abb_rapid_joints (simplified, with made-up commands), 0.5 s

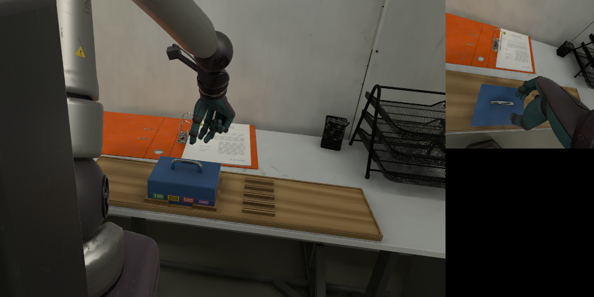R joints -9 29 -42 107 -129 -34 150, 513 -153 177, -9 29 -95, 84 -49 -22, 37, tips 15 21 124, 24 73 125, 6 73 125, -10 40 66, -22 39 60. Torso joints 626. Base. Camera -276 -153 538, 90 -7 -44, -3 -100 8
MoveAbsJ [-8.6,28.8,-41.9,107.2,-128.7,-34.4,150.4], v10, fine, tool0;
g_MoveTo 37.4;
Set_thumb [14.8,20.7,124.2];
Set_index [23.9,72.8,125.4];
Set_middle [6.5,73.3,125.4];
Set_ring [-9.9,40.3,65.9];
Set_little [-21.7,39.0,59.9];
Set_torso [625.8];
Set_base [0.0,0.0,0.0];

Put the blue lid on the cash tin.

MoveAbsJ [-4.1,25.6,-45.5,106.2,-131.4,-40.6,146.3], v150, fine, tool0;
g_MoveTo 37.5;
Set_thumb [14.7,20.6,124.2];
Set_index [23.9,73.4,125.5];
Set_middle [6.5,73.5,125.3];
Set_ring [-10.1,40.1,65.2];
Set_little [-21.5,39.0,60.0];
